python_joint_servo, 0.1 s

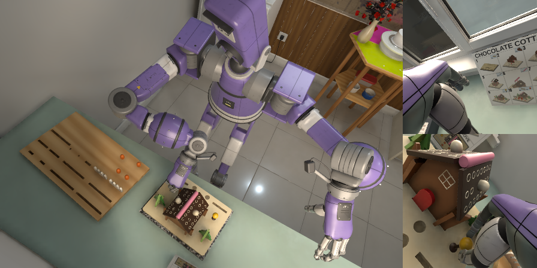R joints 101 22 -105 123 33 -98 92, 415 -27 67, 3 -25 -97, 99 13 -1, 12, tips 16 28 124, 15 65 125, 7 45 63, -10 43 55. L joints 100 69 -32 109 62 -114 50, 463 399 396, 0 0 -100, -86 -50 0, 96, tips 15 12 123, 21 -106 124, 4 -106 125, -13 -107 122. Torso joints 435. Base. Camera 802 145 1057, -55 -16 -82, -47 87 14
right.servo_j([1.768, 0.392, -1.835, 2.147, 0.568, -1.715, 1.612])
right.gripper.move(0.012)
right.move_thumb(0.016, 0.028, 0.124)
right.move_index(0.015, 0.065, 0.125)
right.move_middle(0.007, 0.045, 0.063)
right.move_ring(-0.010, 0.043, 0.055)
left.servo_j([1.748, 1.198, -0.551, 1.910, 1.083, -1.997, 0.871])
left.gripper.move(0.096)
left.move_thumb(0.015, 0.012, 0.123)
left.move_index(0.021, -0.106, 0.124)
left.move_middle(0.004, -0.106, 0.125)
left.move_ring(-0.013, -0.107, 0.122)
torso.move(0.435)
base.move(0.000, 0.000, 0.000)

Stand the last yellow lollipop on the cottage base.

right.gripper.move(0.015)
right.move_thumb(0.016, 0.026, 0.124)
right.move_index(0.015, 0.067, 0.125)
right.move_ring(-0.010, 0.043, 0.056)
